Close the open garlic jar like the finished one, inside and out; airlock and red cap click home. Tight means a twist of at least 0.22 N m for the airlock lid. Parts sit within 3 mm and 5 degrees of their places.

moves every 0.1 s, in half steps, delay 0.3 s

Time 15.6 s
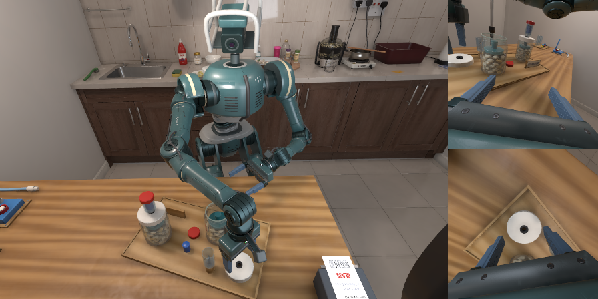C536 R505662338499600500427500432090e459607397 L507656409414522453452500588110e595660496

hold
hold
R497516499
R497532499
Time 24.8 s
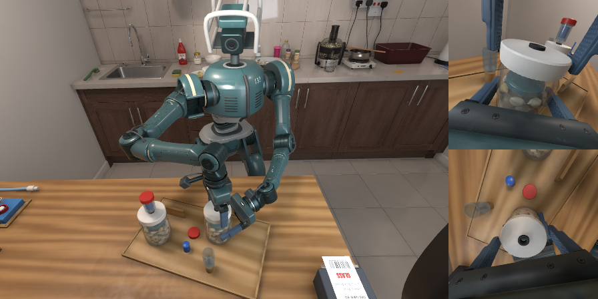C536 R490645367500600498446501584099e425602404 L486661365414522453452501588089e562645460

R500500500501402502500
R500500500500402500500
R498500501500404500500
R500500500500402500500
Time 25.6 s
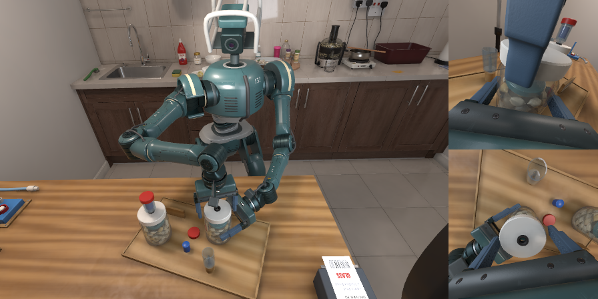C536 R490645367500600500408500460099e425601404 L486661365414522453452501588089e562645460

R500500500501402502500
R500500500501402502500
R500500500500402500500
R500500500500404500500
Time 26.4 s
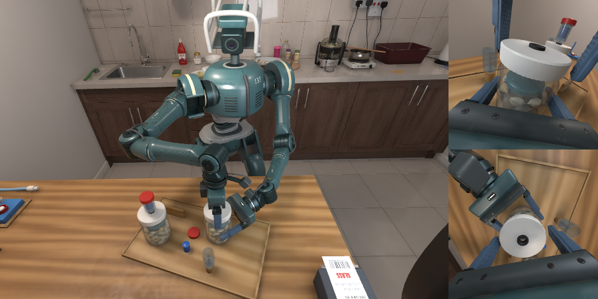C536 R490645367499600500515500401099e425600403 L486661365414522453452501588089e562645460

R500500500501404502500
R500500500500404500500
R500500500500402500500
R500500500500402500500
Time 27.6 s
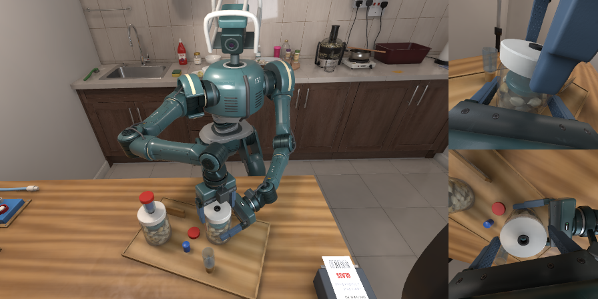C536 R490645367499600498575502567099e425599404 L486661365414522453452501588089e562645460

hold
R500504500
R500506500498500501495
hold
R499506498500502500500
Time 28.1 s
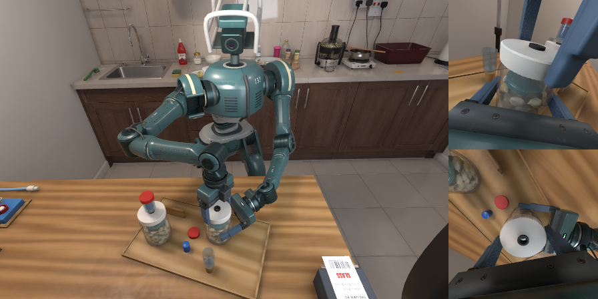C536 R490645367499600499565502576086e425599404 L486661365414522453452501588089e562645460

R499506498500526500500
R499506498500554500500
R499506498500576500500
R500504500500590500500
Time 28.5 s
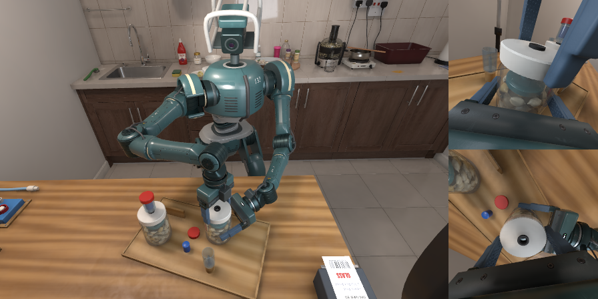C536 R490645367499600498569502572086e425599404 L486661365414522453452501588089e562645460

R500504500500598500500
R500504500500598500500
R500504500500598500500
R500506500499598498500
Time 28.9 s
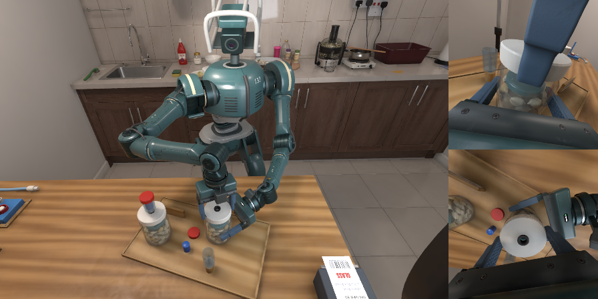C536 R490645367498600499598502520086e425600403 L486661365414522453452501588089e562645460

R500506500497596499500
R500504500499598498500
R500504500499598498500
R500506500499598498500
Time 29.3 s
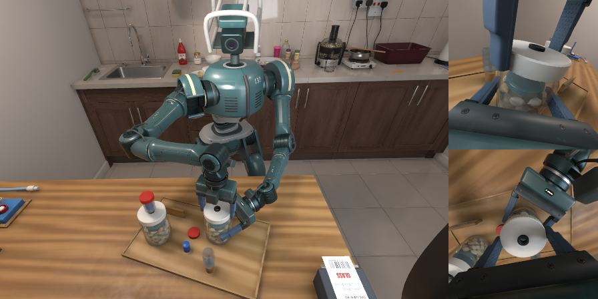C536 R490645367498600499588502453086e426601403 L486661365414522453452501588089e562645460

R500506500499598498500
R500504500499598498500
R500504500497598499500
R500504500497598499500
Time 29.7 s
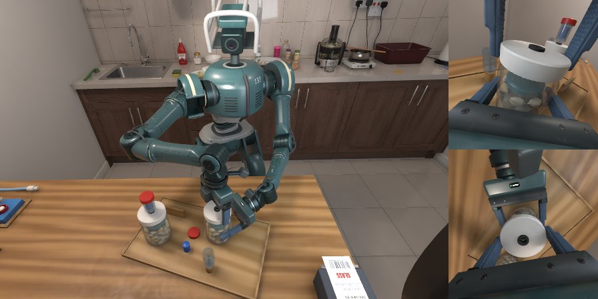C536 R490645367498600501538501408086e426602403 L486661365414522453452501588089e562645460

R500506500497598499500
R500504500497598499500
R500504500498598501500
R499506498498598501500
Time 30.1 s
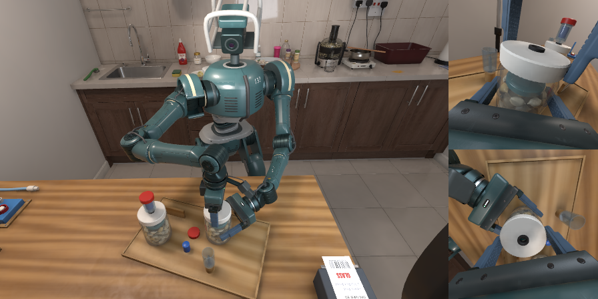C536 R490645367499600501470501405086e426603404 L486661365414522453453502588089e562645460

R499504498498598501500
R500504500498598501500
R500504500498598501500
R500504500498598501500
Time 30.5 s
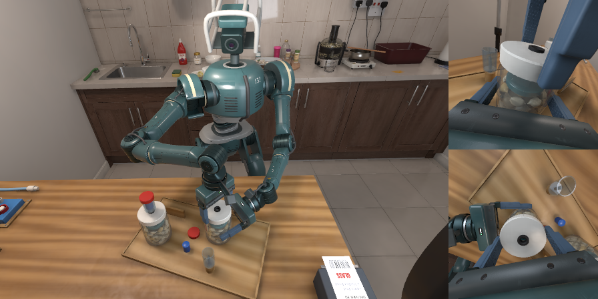C536 R490646367500600501416501446086e426604404 L486661365414522453453501588089e562645460

R499504498498598501500
R499504498498598501500
R499504498500598500500
R499502498500598500500
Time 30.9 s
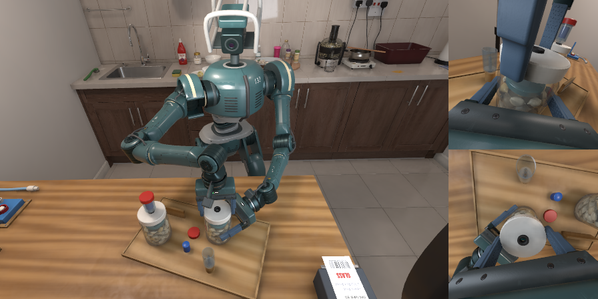C536 R490646367501600500401501512086e426606404 L486661365414522453452501588089e562645460

R500504500500598500500
R500504500498594501500
R499504498500584500500
R499504498500566500500
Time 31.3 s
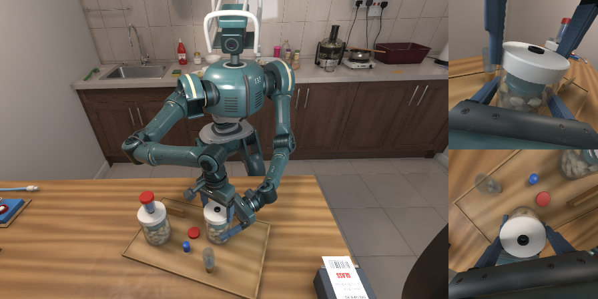C536 R490646367500600499426501567086e426607404 L486661365414522453452501588089e562645460

R499502498500538500500
hold
hold
R500500500500500500512
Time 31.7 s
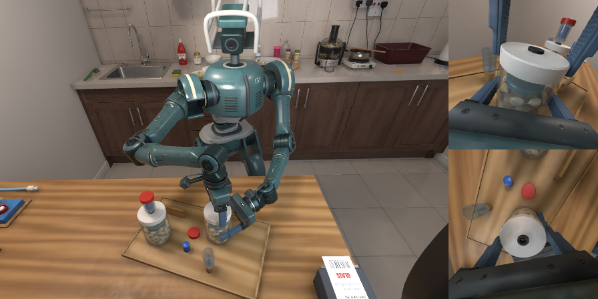C536 R490646367499600499469501595086e427608404 L486661365414522454453501588089e562645460

hold
hold
hold
R501498502
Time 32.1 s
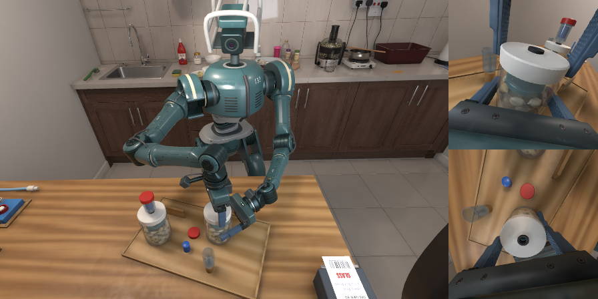C536 R490646367499600499469501595095e427608404 L486661365414522453452501588089e562645460

R501484502500504500500e497488499
R500466500e498470494
R497454493496490500500e494464496
R495452483492472501500e496458495
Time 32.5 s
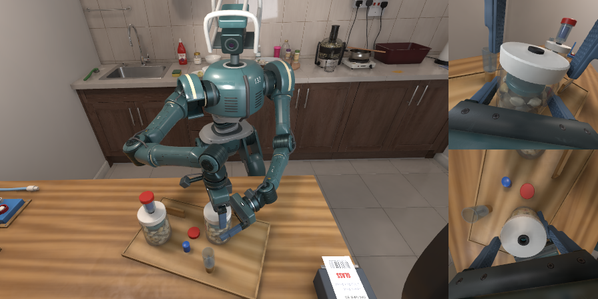C536 R490645367500600499470501595098e427607404 L486661365414522453452501588089e562645460

R492462464488456503500e498462496
R488476446485446506500
R486492434484440509500
R485502433484438509460
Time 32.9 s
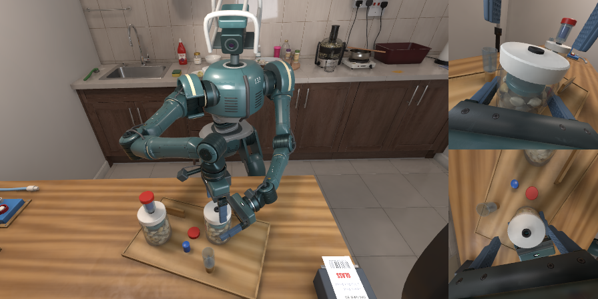C536 R489636363499600494454505589098e426599403 L486661365414522453452501588089e562645460

R486514434483436511460
R485522437484438513460
R488534444485440515466
R490542456485444517500
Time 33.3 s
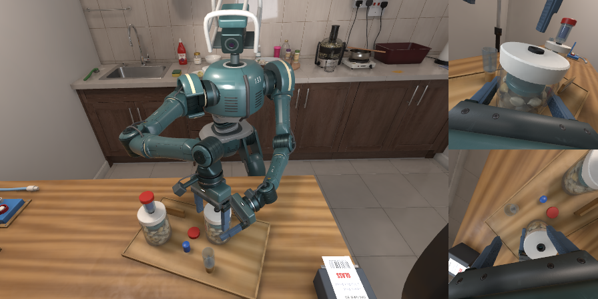C536 R486636349498598482420509560084e427597402 L486661365414522453452501588089e562645460

R495540472486452514500
R498532484491466510500
R499518492496480506500
hold
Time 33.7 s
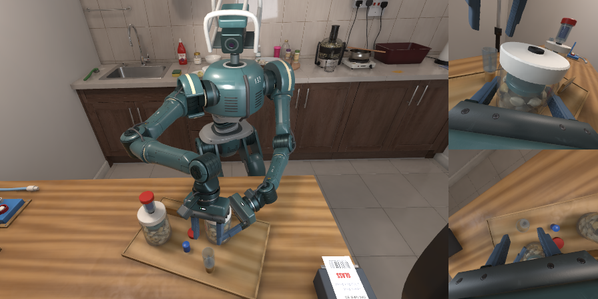C536 R483644340496596472403503523050e427599403 L486661365414522453452501588089e562645460

hold
hold
hold
R499512498
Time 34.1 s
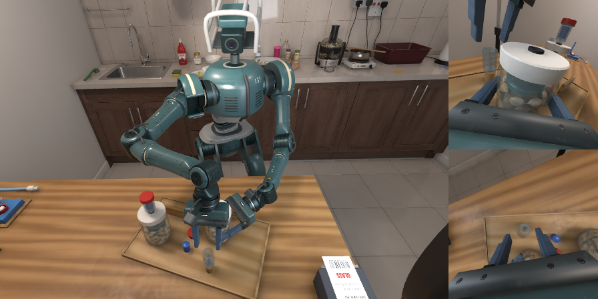C536 R483646339496595470401501514050e427600403 L486661365414522453452501588089e562645460

R500526496498500501500
R500538494
R501538493498498501500
R500538494
R500534496
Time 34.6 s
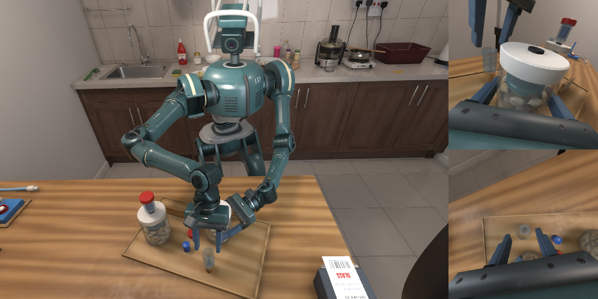C536 R483651338496595469401500514050e427602403 L486661365414522453452501588089e562645460

R500526496
R501518497
R499510498
hold
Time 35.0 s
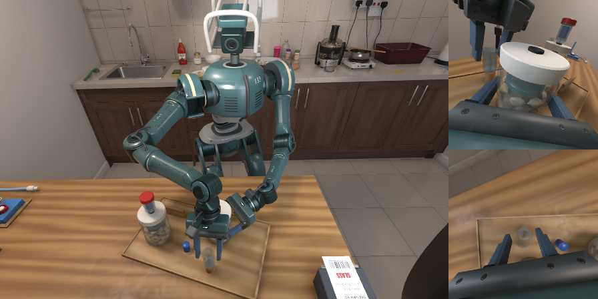C536 R483658337496595469401500513050e428605403 L486661365414522453452501588089e562645460

hold
R500498500500500500479
hold
hold
R501500502
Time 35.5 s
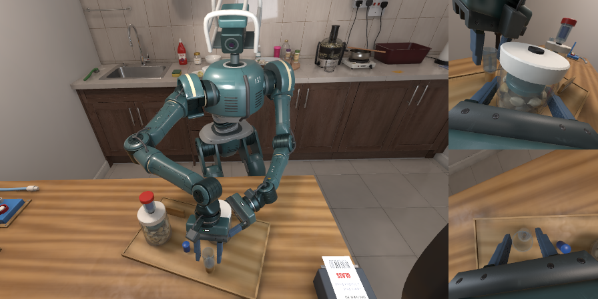C536 R483659337496595469401500513050e428605403 L486661365414522453452501588089e562645460

hold
hold
R500500500500500500494
hold
